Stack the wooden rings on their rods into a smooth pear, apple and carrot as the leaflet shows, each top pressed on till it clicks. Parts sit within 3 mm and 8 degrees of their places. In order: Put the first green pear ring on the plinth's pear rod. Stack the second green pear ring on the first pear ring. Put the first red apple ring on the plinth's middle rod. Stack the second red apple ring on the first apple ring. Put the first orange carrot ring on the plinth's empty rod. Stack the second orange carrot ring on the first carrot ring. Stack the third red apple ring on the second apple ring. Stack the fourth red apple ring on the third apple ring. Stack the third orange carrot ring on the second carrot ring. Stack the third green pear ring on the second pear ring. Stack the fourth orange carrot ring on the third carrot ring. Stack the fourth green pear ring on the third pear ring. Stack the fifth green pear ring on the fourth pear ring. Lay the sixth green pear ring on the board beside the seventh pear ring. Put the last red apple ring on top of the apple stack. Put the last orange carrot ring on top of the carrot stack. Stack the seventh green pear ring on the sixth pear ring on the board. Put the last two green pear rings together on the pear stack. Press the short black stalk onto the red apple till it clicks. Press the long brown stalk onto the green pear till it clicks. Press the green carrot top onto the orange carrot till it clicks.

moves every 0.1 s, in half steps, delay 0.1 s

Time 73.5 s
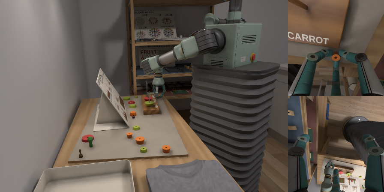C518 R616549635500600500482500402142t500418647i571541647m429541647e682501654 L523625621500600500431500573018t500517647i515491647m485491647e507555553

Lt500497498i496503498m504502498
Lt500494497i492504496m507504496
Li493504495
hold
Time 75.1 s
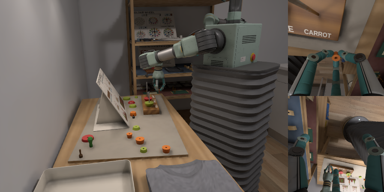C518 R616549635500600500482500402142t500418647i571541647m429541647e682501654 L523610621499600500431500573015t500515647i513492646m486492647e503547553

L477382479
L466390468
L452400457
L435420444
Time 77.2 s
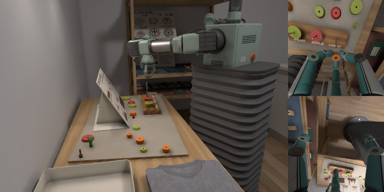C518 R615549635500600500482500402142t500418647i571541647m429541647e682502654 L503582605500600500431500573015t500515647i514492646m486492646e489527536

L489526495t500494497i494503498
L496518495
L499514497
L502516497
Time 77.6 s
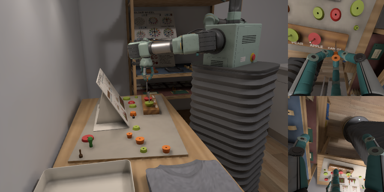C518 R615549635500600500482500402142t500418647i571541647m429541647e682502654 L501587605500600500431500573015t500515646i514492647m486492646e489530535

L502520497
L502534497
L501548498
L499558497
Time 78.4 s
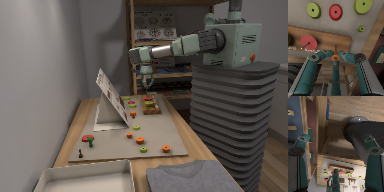C518 R615549635500600500482500402142t500418647i571541647m429541647e682502654 L501601605500600499431500573015t500515646i513492647m486492647e490539535

L501560498
L501544498
L501526498t500496498i495503497m505503497
Lt500499499i498501499m502501499
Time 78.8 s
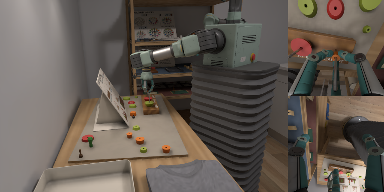C518 R615549635500600500482500402142t500418647i571541647m429541647e682502654 L501611605500600499432500573015t500515646i513492647m486492647e492545535

Lt500501500i501500500m499500500
Lt500502500i502499500m498499500
L499498497t500503500i503498500m497498500
Lt500504500i504498500m496498500
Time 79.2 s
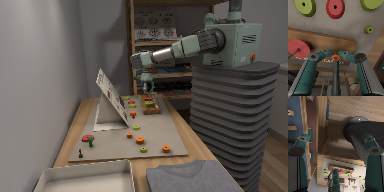C518 R615549635500600500482500402142t500418647i571541647m429541647e682502654 L501613605500600500431500573018t500516646i515491647m485491647e492546535

Lt500505500i504498500
hold
Li502499500
hold
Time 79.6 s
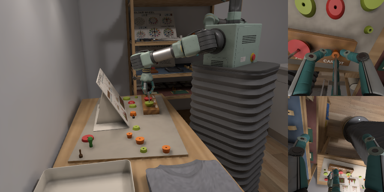C518 R615549635500600500482500402142t500418647i571541647m429541647e682502654 L501613605500600500431500573027t500522646i519489647m481489647e492546535

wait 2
L501490498
L501478498
L501454498
L501430498
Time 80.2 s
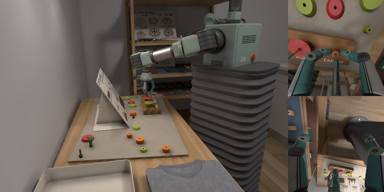C518 R615549635500600500482500402142t500418647i571541647m429541647e682502654 L501611605500600500431500573028t500522646i519489647m481489647e492545535

L502414497
L502406497
L502406497
L501408491t500504500i503498500m496498500e491450499
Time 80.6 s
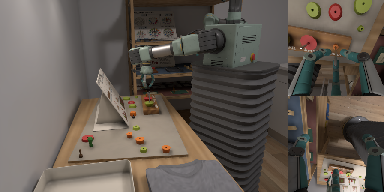C518 R615549635500600500482500402142t500418647i571541647m429541647e682502654 L501598605499600500431500573028t500522646i519488647m481489647e490538535

L493416461t500505500i504498500e483460471
L487426424m496498500
L481444393
L479462373
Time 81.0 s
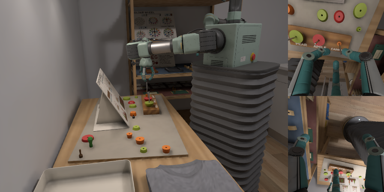C518 R616549635500600500482500402142t500418647i571541647m429541647e682501654 L500585598499600500431499573037t500527646i523487647m477487647e487530531

L479476365
L478484363
L478488363
L478490363
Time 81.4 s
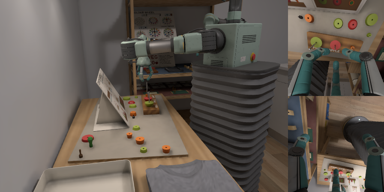C518 R615549635500600500482500402142t500418647i571541647m429541647e682501654 L496581576499600500431499573038t500527646i523486647m476487647e481527510

L480492364
L480494364
L480496364
L480496364
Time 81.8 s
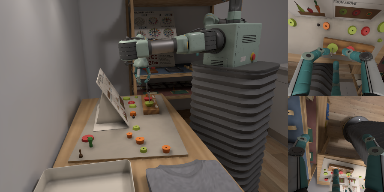C518 R615549635500600500482500402142t500418647i571541647m429541647e682501654 L492580554499600500431499573038t500527646i523486647m476487647e481525487

L478498363
L480498364
L480502364
L479504365
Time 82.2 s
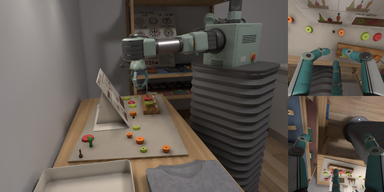C518 R615549635500600500482500402142t500418647i571541647m429541647e682501654 L488580531500600500431500573038t500527646i523486647m476487647e488523464

L479508365
L479512365
L480520366
L480526366500500500500e582478412
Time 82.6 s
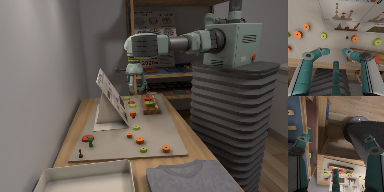C518 R615549635500600500482500402142t500418647i571541647m429541647e682501654 L484582509500600500431500573038t500527646i523486647m476487647e500519443

L481536369
L481544374
L483558382
L485572390
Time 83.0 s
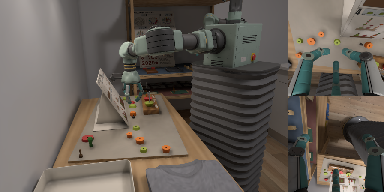C518 R615549635500600500482500402142t500418647i571541647m429541647e682502654 L480588488500600500432500573038t500527646i523486647m476487647e513515429

L486590407e526504481
L490602424e510512492
L495598450e492520505
L499582471e485518510
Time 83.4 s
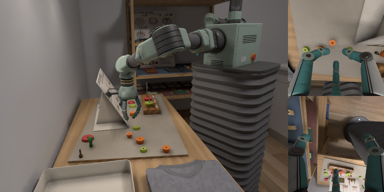C518 R615549635500600500482500402142t500418647i571541647m429541647e682501654 L478604473500600500431500573038t500527646i523486647m476487647e519514424

L501552487
hold
hold
L503500499
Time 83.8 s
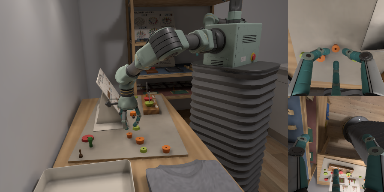C518 R615549635500600500482500402142t500418647i571541647m429541647e682501654 L478613471500600500431500573038t500527646i523486647m476487647e518517426

hold
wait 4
L505496503
hold
hold
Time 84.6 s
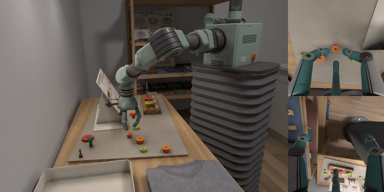C518 R615549635500600500482500402142t500418647i571541647m429541647e682501654 L478613471500600500431500573038t500527646i523486647m476487647e517517426

hold
hold
L503524499
L503548499
L504564498
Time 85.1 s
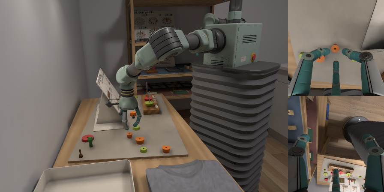C518 R615549635500600500482500402142t500418647i571541647m429541647e682501654 L478614471500600500432500573038t500527646i523486647m476487647e517517426

L502560497
L501544498
L501524498
L503508499
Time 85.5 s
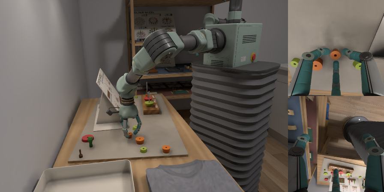C518 R615549635500600500482500402142t500418647i571541647m429541647e682501654 L478624471500600500432500573038t500527646i523486647m476487647e512519430

hold
L503498499
Lt500496500i496502500m504502500
Li495503500m505502500
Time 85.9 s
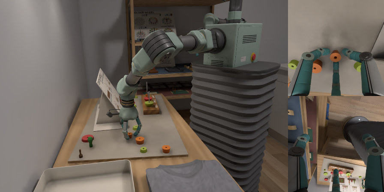C518 R615549635500600500482500402142t500418647i571541647m429541647e682501654 L478625471500600500431500573038t500527646i523486647m476487647e512519430

Lt500496500m505502500
Lt500496500i495503500m505503500
Lt500496500i495503500m505503500
Lt500496500i495503500m505503500
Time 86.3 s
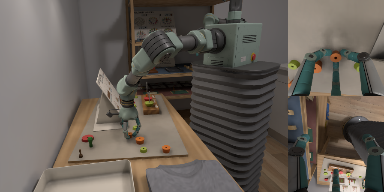C518 R615549635500600500482500402142t500418647i571541647m429541647e682501654 L478625471500600500431500573026t500522646i518490647m482489647e512519430

Lt500498500i499501499m501501499
Lt500497498i495503497m505503497
Lt500495498i492505496m508505496
hold
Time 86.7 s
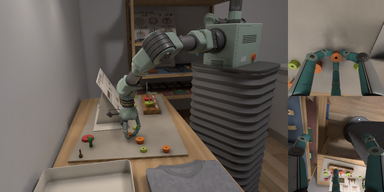C518 R615549635500600500482500402142t500418647i571541647m429541647e682501654 L478625471500600500432500573023t500520646i516491647m484490647e512519430

Li493504497m507504497
Lt500495498
Li493503497
hold
hold
